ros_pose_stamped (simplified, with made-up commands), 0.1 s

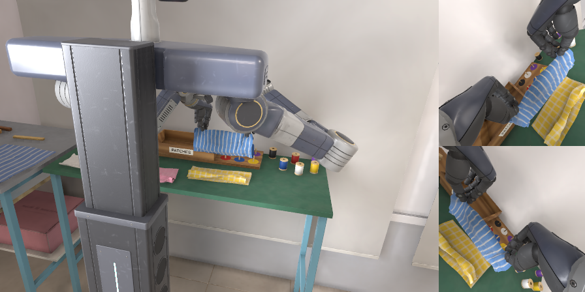R 497 -175 197, 14 0 -99, 93 33 13, 0, tips 15 34 124, 21 48 125, 5 46 126, -13 47 122, -27 49 109. L 498 -7 197, 14 0 -99, -93 35 -13, 0, tips 15 -36 124, 20 -48 125, 4 -46 125, -13 -47 122, -28 -49 109. Base. Camera -639 -321 631, 90 20 -40, 23 -97 4
right_pose: {position: {x: 0.4974, y: -0.1747, z: 0.1970}, orientation: {x: 0.576, y: 0.814, z: 0.039, w: 0.055}}
right_gripper: {position: 0.0000}
right_thumb: {thumb_x: 0.0150, thumb_y: 0.0341, thumb_z: 0.1238}
right_index: {index_x: 0.0212, index_y: 0.0480, index_z: 0.1248}
right_middle: {middle_x: 0.0048, middle_y: 0.0461, middle_z: 0.1256}
right_ring: {ring_x: -0.0127, ring_y: 0.0470, ring_z: 0.1218}
right_little: {little_x: -0.0272, little_y: 0.0492, little_z: 0.1094}
left_pose: {position: {x: 0.4981, y: -0.0069, z: 0.1973}, orientation: {x: -0.569, y: 0.820, z: -0.038, w: 0.056}}
left_gripper: {position: 0.0000}
left_thumb: {thumb_x: 0.0154, thumb_y: -0.0364, thumb_z: 0.1238}
left_index: {index_x: 0.0202, index_y: -0.0479, index_z: 0.1248}
left_middle: {middle_x: 0.0042, middle_y: -0.0462, middle_z: 0.1247}
left_ring: {ring_x: -0.0128, ring_y: -0.0474, ring_z: 0.1220}
left_little: {little_x: -0.0278, little_y: -0.0493, little_z: 0.1090}
base: {forward: 0.0000, left: 0.0000, turn_left: 0.000}

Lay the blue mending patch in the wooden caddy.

right_pose: {position: {x: 0.4972, y: -0.1742, z: 0.1972}, orientation: {x: 0.576, y: 0.814, z: 0.040, w: 0.055}}
right_thumb: {thumb_x: 0.0166, thumb_y: 0.0499, thumb_z: 0.1187}
right_index: {index_x: 0.0199, index_y: 0.0387, index_z: 0.1207}
right_middle: {middle_x: 0.0049, middle_y: 0.0414, middle_z: 0.1231}
right_ring: {ring_x: -0.0127, ring_y: 0.0475, ring_z: 0.1217}
right_little: {little_x: -0.0271, little_y: 0.0492, little_z: 0.1094}
left_pose: {position: {x: 0.4980, y: -0.0061, z: 0.1973}, orientation: {x: -0.569, y: 0.820, z: -0.038, w: 0.057}}
left_thumb: {thumb_x: 0.0167, thumb_y: -0.0528, thumb_z: 0.1178}
left_index: {index_x: 0.0196, index_y: -0.0380, index_z: 0.1208}
left_middle: {middle_x: 0.0049, middle_y: -0.0424, middle_z: 0.1226}
left_ring: {ring_x: -0.0128, ring_y: -0.0474, ring_z: 0.1221}
base: {forward: 0.0027, left: 0.0525, turn_left: -0.002}
